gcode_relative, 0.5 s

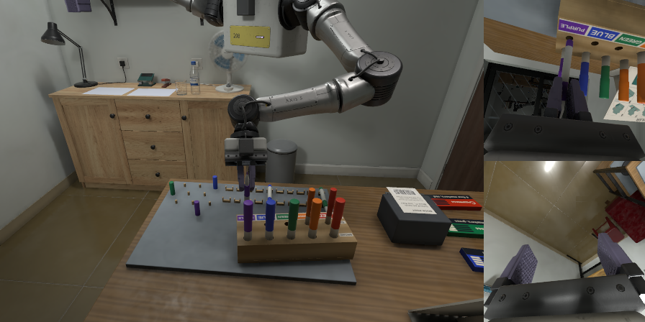R 565 -312 1305, 0 0 -100, 0 100 0, 94. L 537 428 945, 47 51 -72, -74 67 0, 11. Camera 911 791 1279, -62 -63 -47, -71 70 0

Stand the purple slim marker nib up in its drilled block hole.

T2 G91 G1 X3.5 Y2.4 Z-4.1 A0.5 B-0.4 C0.1 S8.4
